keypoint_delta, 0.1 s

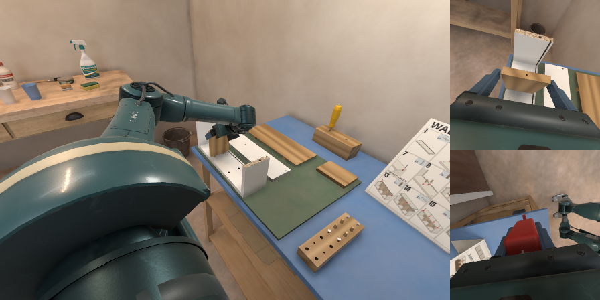R 526 344 -110, 0 100 1, -85 0 -53, 42. L -21 414 692, -40 65 65, 85 0 52, 98. Base. Head 58 36. Camera 1354, 0 58 81, 100 0 0

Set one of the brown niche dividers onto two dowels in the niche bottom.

R500499500491500494508500505 L501476499500500500500500500
